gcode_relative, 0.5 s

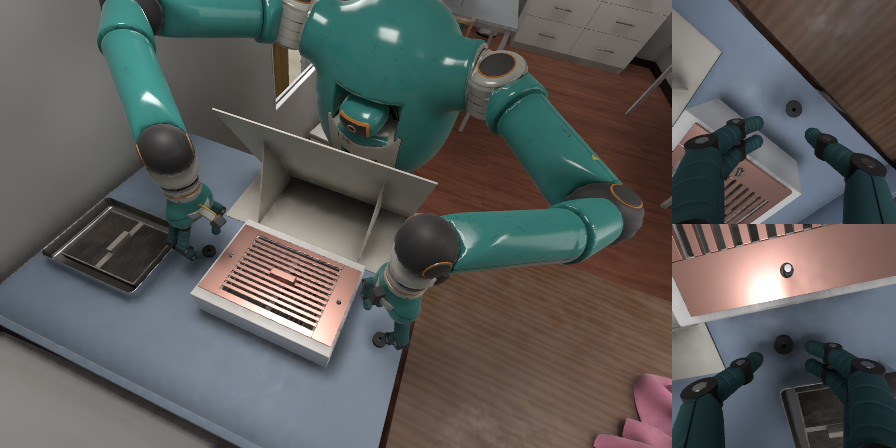R 549 -166 57, -1 -1 -100, 100 -7 -1, 45, tips 0 -32 145, 12 31 146, -12 31 147. L 543 218 86, 0 -1 -100, 71 70 -1, 45, tips 0 32 146, 12 -30 147, -12 -31 147. Base. Camera 779 188 606, -58 -20 -79, -44 89 10

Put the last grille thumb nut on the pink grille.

T1 G91 G1 X0.1 Y0.3 Z-4.8 A0.0 B0.0 C0.0 S45.7
T2 G91 G1 X2.2 Y15.2 Z-32.4 A-0.3 B0.1 C8.0 S45.2
